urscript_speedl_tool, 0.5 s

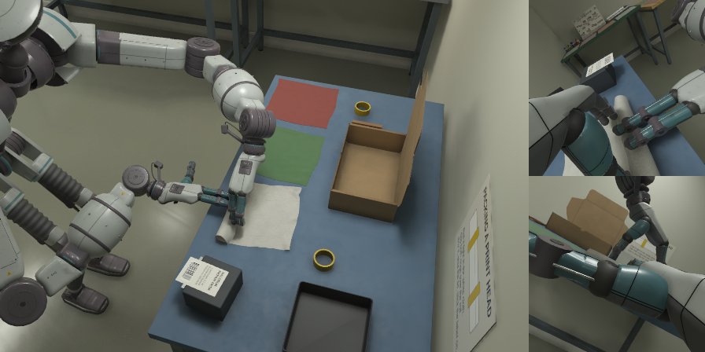R -176 1135 885, 55 83 -9, 79 -55 -27, 119, tips 154 1 39, 38 178 118, 7 193 122. L -71 1045 849, 0 100 -2, 23 2 97, 105, tips 21 5 153, 30 -121 155, 6 -121 155. Base. Camera 1939, 0 74 68, 100 0 0

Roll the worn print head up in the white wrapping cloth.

speedl(in_tool([0.000, 0.000, 0.000, 0.00, 0.00, 0.00]), a=5) # right
rq_move(0) # right
set_thumb([0.000, 0.000, 0.000]) # right
set_index([0.000, 0.000, 0.000]) # right
set_middle([0.000, 0.000, 0.000]) # right
speedl(in_tool([-0.005, 0.001, 0.029, -0.01, 0.00, 0.00]), a=5) # left
rq_move(31) # left
set_thumb([0.000, 0.000, 0.000]) # left
set_index([0.000, 0.000, 0.000]) # left
set_middle([0.000, 0.000, 0.000]) # left
set_base([0.000, 0.000, 0.000])
